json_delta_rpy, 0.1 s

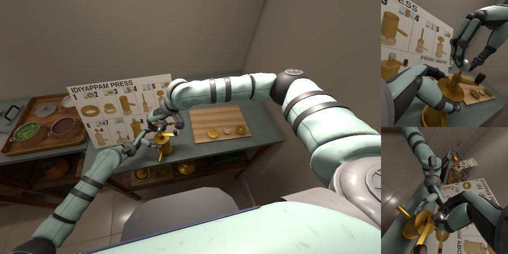R 410 34 184, 0 0 -100, 29 96 0, 16, tips 14 23 104, 19 53 105, 5 51 105. L 410 41 113, -11 -93 -34, -99 11 0, 58, tips 13 -2 104, 20 -73 106, 6 -73 105. Base. Head -13 54. Camera 77 -15 662, 55 -13 -83, -22 -98 1

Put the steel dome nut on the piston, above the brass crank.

{"right": {"position": {"x": 0.0, "y": 0.0, "z": -2.0}, "grip": 0.01}, "left": {"grip": 0.54}}
